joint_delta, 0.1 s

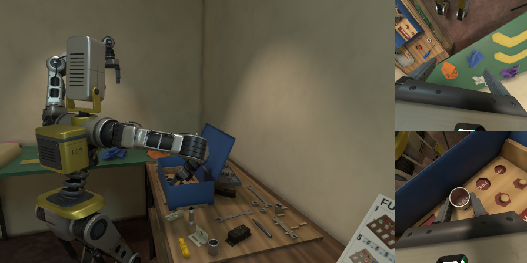R joints 75 91 -102 113 -51 66 -101, 272 -287 50, -17 68 -71, 97 25 0, 41. L joints 165 18 -137 63 -26 115 -150, 360 183 536, 0 0 -100, 0 100 0, 110. Torso joints 396. Base. Camera -601 -870 549, 87 44 -22, 45 -89 2

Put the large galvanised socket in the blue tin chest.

R489492493492500487489490 B500500500
